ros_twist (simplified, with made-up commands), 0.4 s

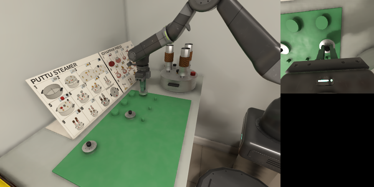R 697 3 66, 0 0 -100, 22 -97 0, 16. Base. Camera 254 604 468, 53 -68 -50, -80 -59 -4

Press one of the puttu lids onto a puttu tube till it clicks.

twist: {linear: {x: -0.011, y: -0.031, z: 0.228}, angular: {x: 0.00, y: 0.00, z: 0.00}}
gripper: {position: 0.000}
cmd_vel: {linear: {x: 0.000, y: 0.000}, angular: {z: 0.000}}
